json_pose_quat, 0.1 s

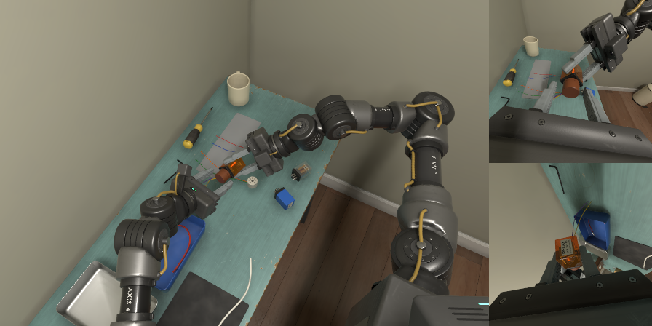R 528 -343 222, 68 54 -50, -68 18 -71, 34. L 540 -291 229, -14 -89 -44, -99 16 -2, 52. Camera 256 94 1033, 26 -48 -84, -88 -48 0
{"right": {"position": [0.528, -0.343, 0.222], "rotation": [0.494, -0.634, 0.590, -0.073], "gripper": 0.034}, "left": {"position": [0.540, -0.291, 0.229], "rotation": [0.398, 0.546, -0.649, 0.349], "gripper": 0.052}}

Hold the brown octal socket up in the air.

{"right": {"gripper": 0.001}, "left": {"position": [0.538, -0.297, 0.228], "rotation": [0.398, 0.547, -0.648, 0.350]}}
